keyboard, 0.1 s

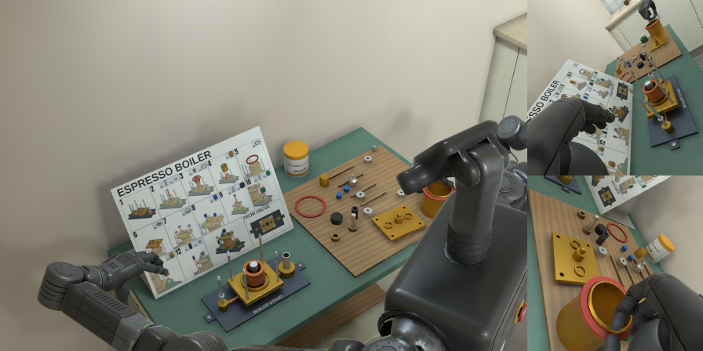R 441 1193 1272, -13 99 5, -98 -13 14, 0, tips 18 34 108, 20 53 107, 6 45 64, -10 42 58, -22 41 53. L -316 1072 857, 19 96 21, -61 28 -74, 96, tips 15 12 123, 21 -106 124, 4 -106 125, -13 -107 122, -28 -104 102. Base. Camera 1281, -4 66 75, 100 6 0

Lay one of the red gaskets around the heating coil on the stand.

R> z7 middle 0 0 2 ring 0 -1 1
